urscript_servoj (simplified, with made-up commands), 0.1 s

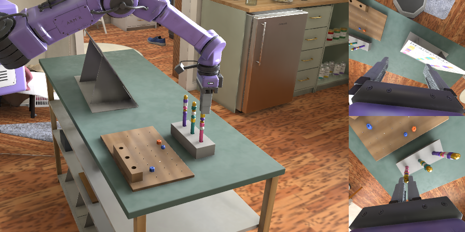R joints 125 27 5 68 -5 -65 43, 621 -417 166, 0 0 -100, 52 85 0, 12. L joints 148 -1 36 73 9 -95 63, 562 44 402, 0 0 -100, 0 100 0, 94. Torso joints 802. Base. Camera -214 -1241 721, 58 68 -45, 77 -64 4
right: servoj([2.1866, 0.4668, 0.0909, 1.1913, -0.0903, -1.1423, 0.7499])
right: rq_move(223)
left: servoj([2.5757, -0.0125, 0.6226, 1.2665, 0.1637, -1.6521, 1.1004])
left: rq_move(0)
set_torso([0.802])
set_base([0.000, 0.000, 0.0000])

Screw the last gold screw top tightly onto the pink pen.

right: servoj([2.1984, 0.3778, -0.0437, 1.2079, 0.0812, -1.0966, 1.3312])
right: rq_move(233)
left: servoj([2.5736, -0.0141, 0.6225, 1.2639, 0.1648, -1.6541, 1.1012])
